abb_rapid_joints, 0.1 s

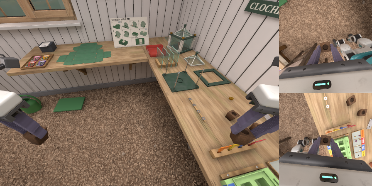R joints 107 84 -90 134 -77 101 66, 301 -330 232, 0 0 -100, -26 -97 0, 43. L joints 130 83 -114 134 104 -98 40, 301 328 233, 0 1 -100, -18 -98 0, 43. Torso joints 391. Base. Head 0 46. Camera 151 -1 561, 69 0 -72, 0 -100 0
T_ROB_R: MoveAbsJ [106.9,83.6,-90.0,133.9,-77.1,100.6,66.4], vmax, fine, tool0;
T_ROB_R: g_MoveTo 43.2;
T_ROB_L: MoveAbsJ [129.8,82.6,-114.1,133.8,104.1,-98.0,40.5], vmax, fine, tool0;
T_ROB_L: g_MoveTo 43.2;
Set_torso [391.0];
Set_base [0.0,0.0,0.0];
Set_head [-0.1,46.0];

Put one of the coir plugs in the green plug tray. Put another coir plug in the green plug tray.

T_ROB_R: MoveAbsJ [107.0,83.8,-89.9,134.0,-77.0,100.8,66.4], vmax, fine, tool0;
T_ROB_R: g_MoveTo 38.3;
T_ROB_L: MoveAbsJ [129.9,82.8,-114.1,133.9,104.1,-98.0,40.5], vmax, fine, tool0;
T_ROB_L: g_MoveTo 38.4;
Set_base [-61.3,2.3,-3.8];
